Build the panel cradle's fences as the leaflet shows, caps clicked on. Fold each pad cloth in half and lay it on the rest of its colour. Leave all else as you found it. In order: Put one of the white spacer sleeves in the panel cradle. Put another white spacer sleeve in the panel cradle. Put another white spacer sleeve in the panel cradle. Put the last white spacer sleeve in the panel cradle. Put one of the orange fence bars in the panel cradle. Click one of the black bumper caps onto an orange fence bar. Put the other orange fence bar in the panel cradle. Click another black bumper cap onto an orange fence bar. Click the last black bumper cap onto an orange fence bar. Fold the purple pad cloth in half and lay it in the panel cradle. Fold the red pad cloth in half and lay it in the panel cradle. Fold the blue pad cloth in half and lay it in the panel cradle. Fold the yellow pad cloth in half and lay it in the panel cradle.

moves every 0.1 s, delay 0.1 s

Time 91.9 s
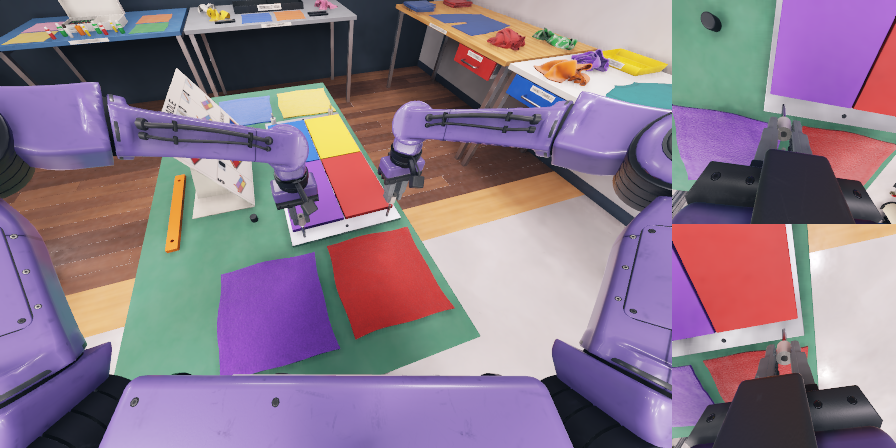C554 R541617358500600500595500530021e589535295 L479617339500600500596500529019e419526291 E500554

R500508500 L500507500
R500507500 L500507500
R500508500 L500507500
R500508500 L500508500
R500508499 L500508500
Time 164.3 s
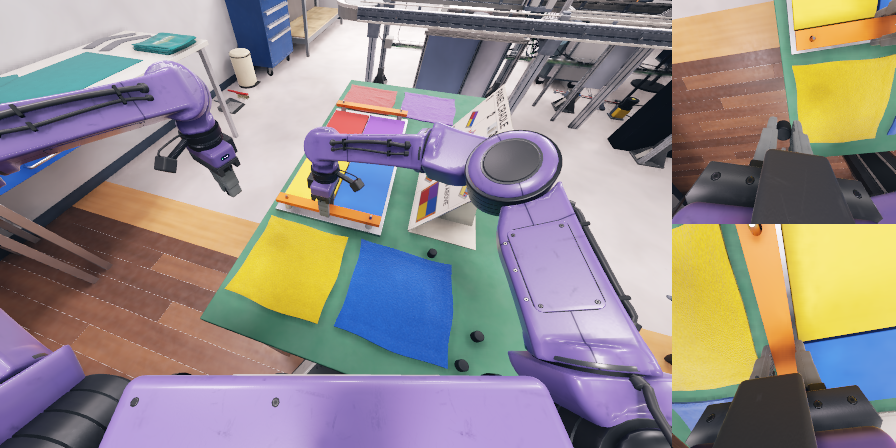C554 R495629358500600500530500595031e558550307 L439597346500600500581500441021e390537278 E500554

hold
hold
hold
hold
hold
R499491500 L502500501
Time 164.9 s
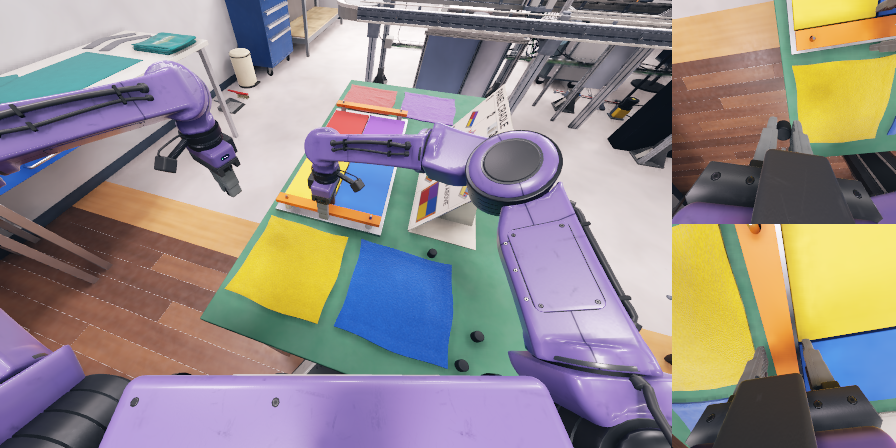C554 R495630358500600500530500595050e558550307 L439597346500600500581500441021e390537278 E500554

R499481500e501493498 L504501503500499500500
R499469500e502488496 L507502506
R500464499500502500500e503485495 L510503508500498500500
R502470497500508500500e503484494 L513504510500498500500
R505480493500515499500e505484494 L515505512500497500500
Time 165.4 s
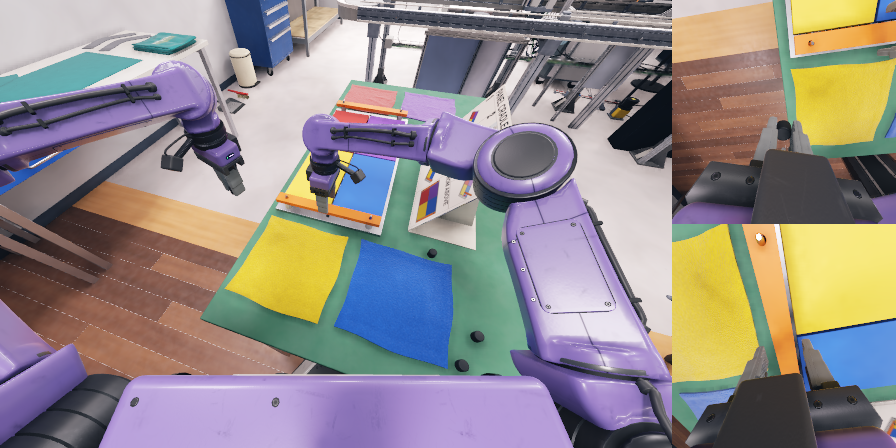C554 R495621358500600500531500595050e559547306 L441598348500600500582500442021e392536280 E500554

R509490487500521499500 L516506513
R514494483500524500500 L516506514501497500500
R520496477500526500500 L517506513501497500500
R525496472500526500500 L516507513501497500500
R531497468500526500500 L516507512501497500500
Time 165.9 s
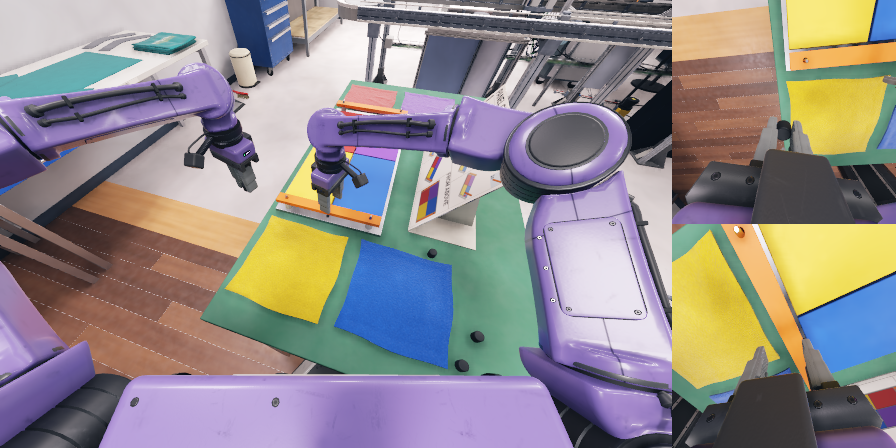C554 R499617352500600501556499583050e563540303 L447600353500600500584500445021e398536285 E500554

R534498465499526500500 L515507512500497500500
R538499464499526500500e535474478 L514507512500497500500
R540499464499526500500e536476476 L514507512500497500500
R543499465499526500500e536478474 L514508511501497500500
R544499466499526500500e535479471 L514508511501497500500
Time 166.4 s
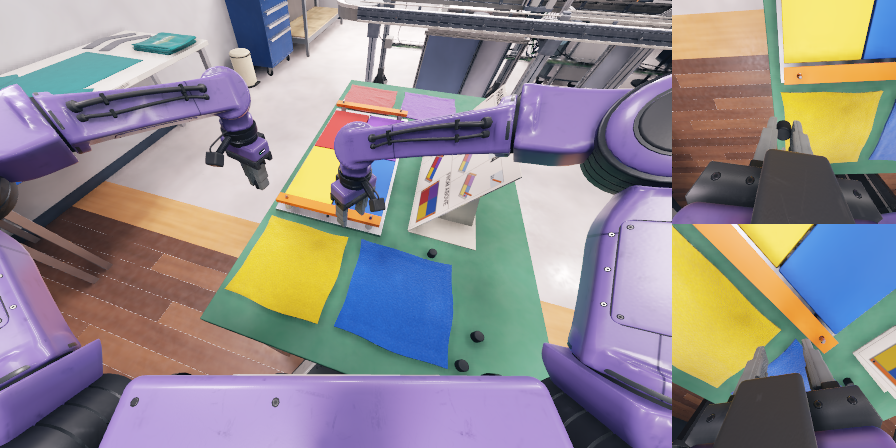C554 R513616339500600501581500559050e575529295 L453603357500600500586500449021e404536290 E500554

R545499469500526500500e533481470 L513508510501497500500
R545499473500525500500e532483470 L512508510500497500500
R546500478500525500500e530487471 L511508510500496500500
R547501482499526500497e529490472 L511508510500495500500
R550503485499526499500e529493472 L511509509500493500500
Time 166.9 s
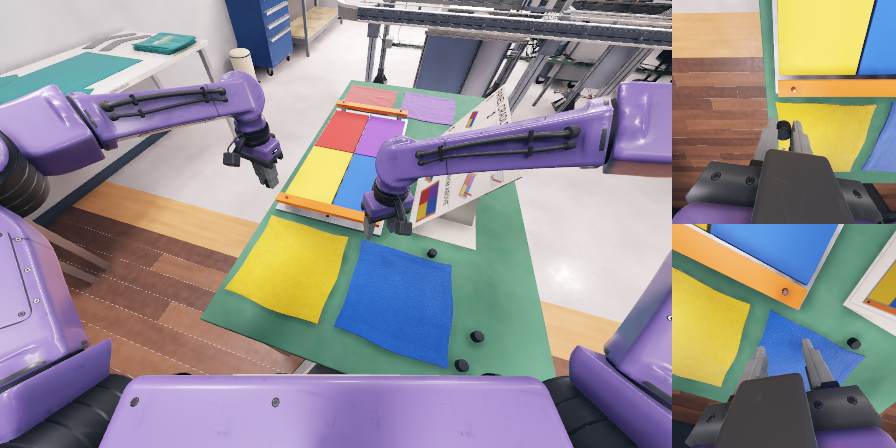C554 R530616328500600501596500528050e588522284 L458606362500600500588500453021e409537294 E500554

R553505486499526499497 L510509509500493500500
R556508488500525499500 L510510508500493500500
R557510489500526500500 L510510508501493499500
R556513491500526500500e527503474 L510510508501493499500
R552516493500525500500e524505478 L509510507501493500500
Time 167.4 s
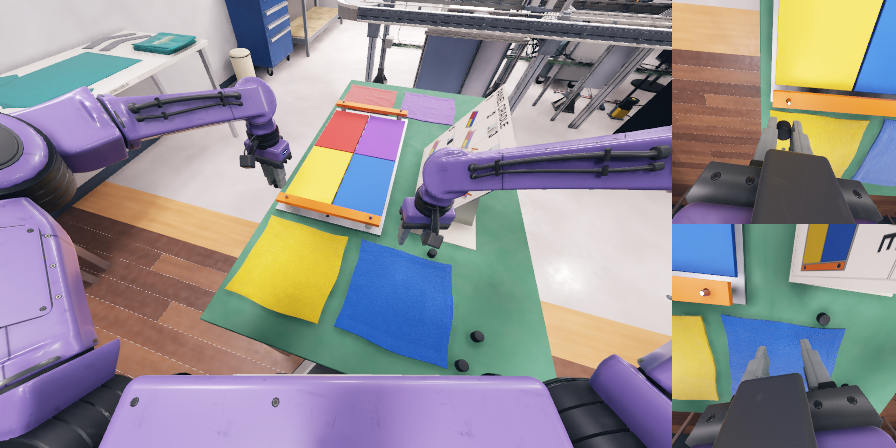C554 R550618323500600501600500494046e599520273 L462610365500600500592500461021e414538297 E500554

R544518497500521499500e518506487 L507509506500494500500
R536520501500516499497 L506508506500494500500
R527520506499510499497 L504506504
R519520509 L503505503500497500500
R512515508 L502503502500498500500
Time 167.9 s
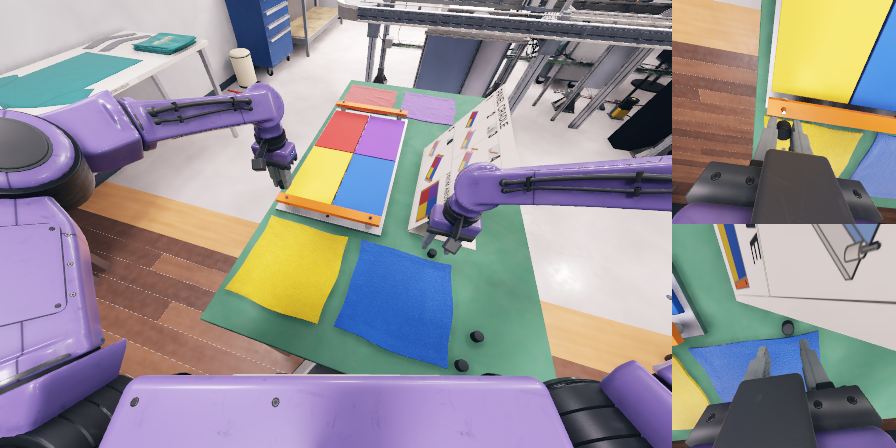C554 R566626323500600500595500470043e607522267 L464613367500600500595500468021e417540300 E500554

L501502501
hold
R501501501501500500500
R500500500
hold
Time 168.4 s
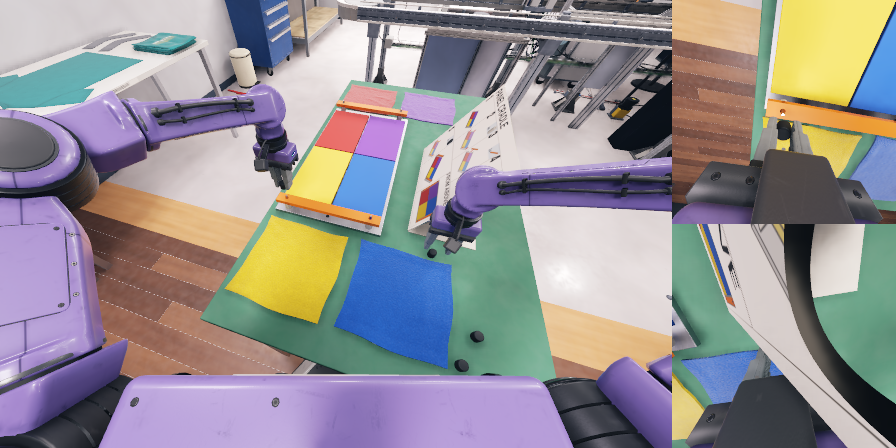C554 R568629325500600500595500469043e607524270 L465614367500600500595500469021e418540300 E500554

hold
R500503501 L500502500
R500507501 L499505500
R500512502 L499510500
R500517502 L499514500
R500520501499500501500 L499516501e498510504
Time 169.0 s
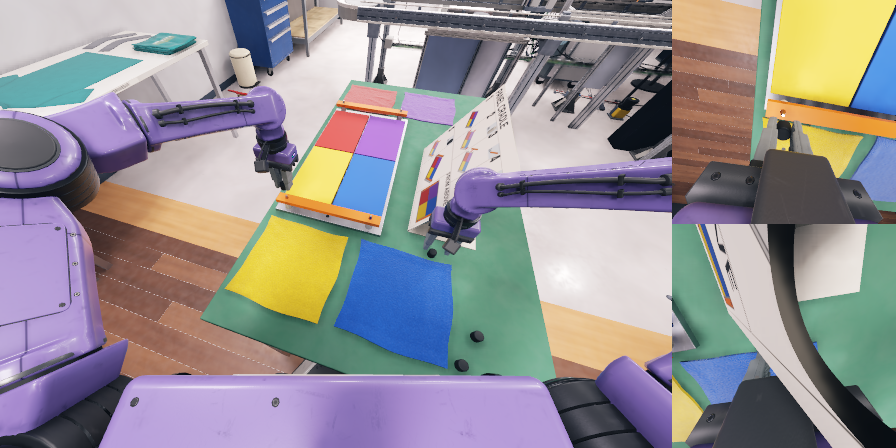C554 R568630325500600500595500469043e607524271 L464615368500600500595500469021e418541300 E500554

R501520501 L500516500
R500518500 L500514500500499500500
R500514500500500500500 L500512500
R500509500
hold
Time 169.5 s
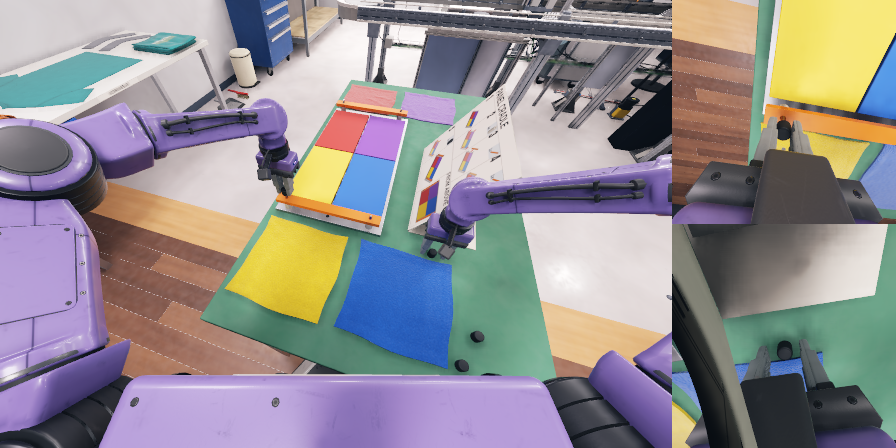C554 R568637325500600500595500469043e606527275 L464621367500600500595500470021e417543301 E500554

hold
hold
hold
R500500499500500500460
R500500499500500500460
R500500500500500500469
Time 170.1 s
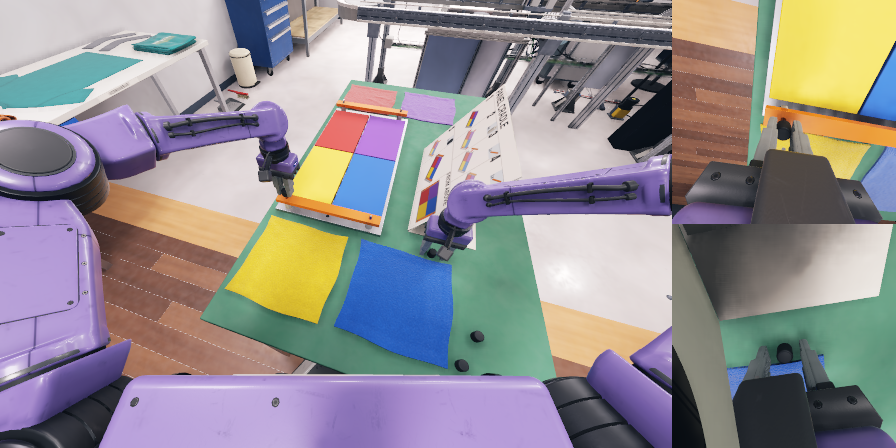C554 R568638325500600500595500469031e605527276 L464621368500600500595500470021e417544302 E500554

Re503502500
hold
hold
hold
hold
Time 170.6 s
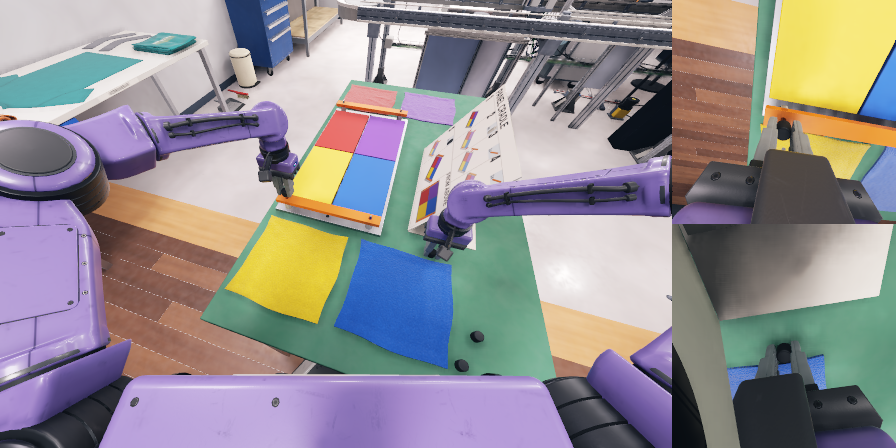C554 R568639325500600500595500469021e606528276 L464622368500600500595500470021e418544302 E500554

L500501500
hold
L500501500500501500500
L500501500
L500502500
hold
L500502500
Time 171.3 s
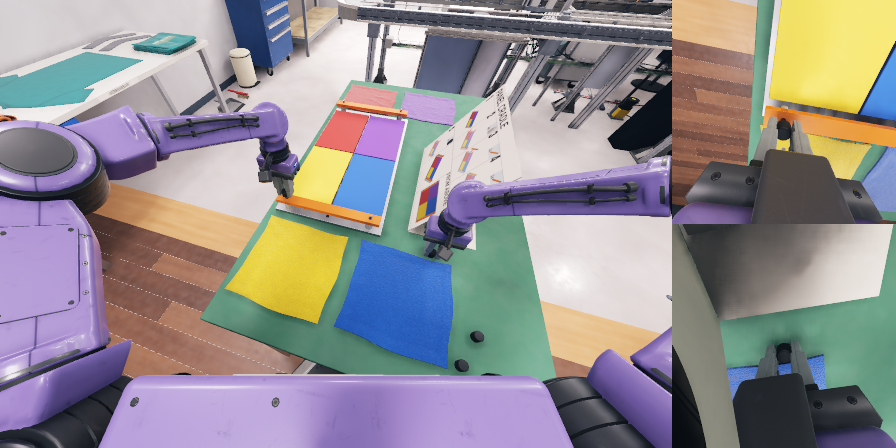C554 R568639325500600500595500469021e606528276 L464622368500600500595500469021e418544302 E500554

L500502500
L500502500
L500502500
L500502500
L500502500
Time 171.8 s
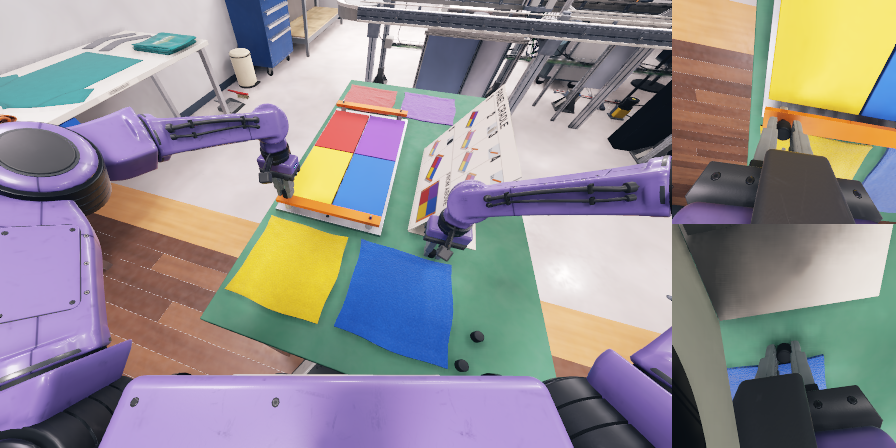C554 R568639325500600500595500469021e606528276 L464623368500600500595500469021e418544302 E500554

L500502500
L500502500
L500502499
L500502499
L500502499
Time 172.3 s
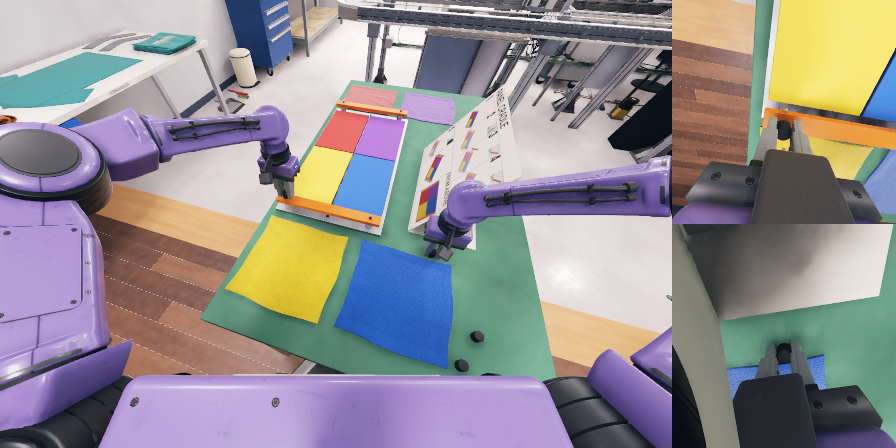C554 R568639325500600500595500469021e606528276 L464624368500600500595500469021e418545302 E500554

L500502500
L500503500
L500503500
L500503500
hold
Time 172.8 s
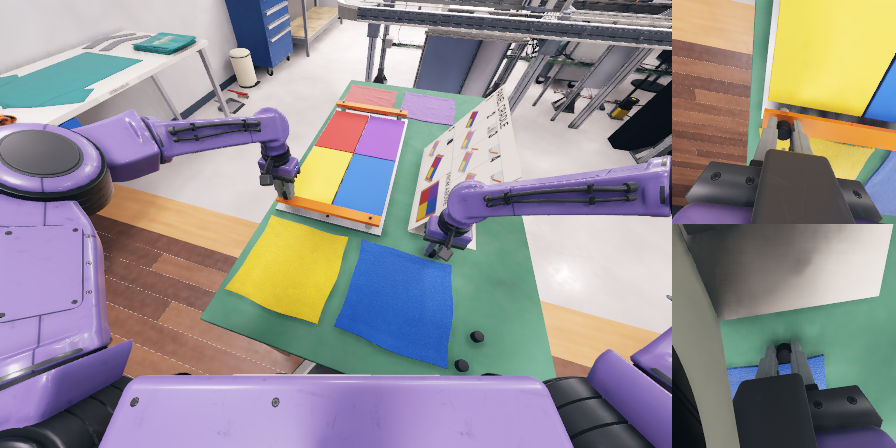C554 R568639325500600500595500469021e606528276 L464625368500600500595500469021e418545302 E500554

L500502500
L500502500
L500503500
L500504500
L500505500
hold
L500500501
L500500500
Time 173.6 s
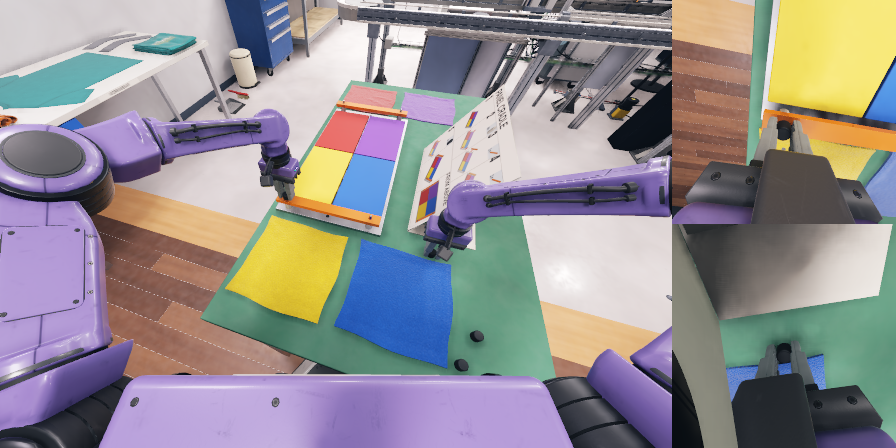C554 R568639326500600500595500469021e606528276 L464625368500600500595500469021e418545303 E500554

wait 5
L500501500
L500502500
L500503500
L500504500
L500505500
L500506500
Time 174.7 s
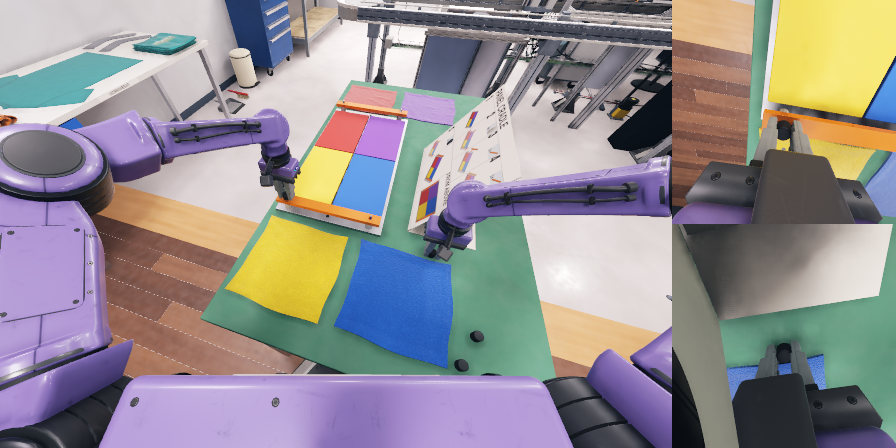C554 R568639326500600500595500469021e606528276 L464625368500600500595500469021e418545303 E500554

L500507500
L500508500
L500509500
L500510500
L500511500
L500512500
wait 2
